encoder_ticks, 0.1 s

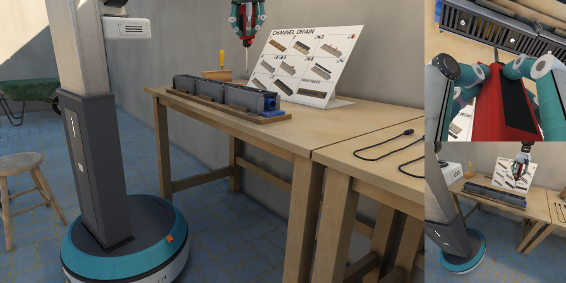R joints 67 28 98 5 53 -115, 286 -509 1128, 7 1 -100, 71 70 6, 39, tips 0 -22 144, 25 -6 145, 17 27 148, -19 22 146, -14 -16 141. Torso joints 823. Base. Camera -493 -1157 1100, 65 68 -34, 72 -69 -1
2815,2363,3165,2105,2653,743,39,0,-22,144,25,-6,145,17,27,148,-19,22,146,-14,-16,141,823,0,0,2048

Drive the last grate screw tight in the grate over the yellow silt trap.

2842,2427,3077,2102,2679,805,24,1,-6,135,-2,0,129,-2,-5,127,2,1,129,0,2,130,823,0,0,2048
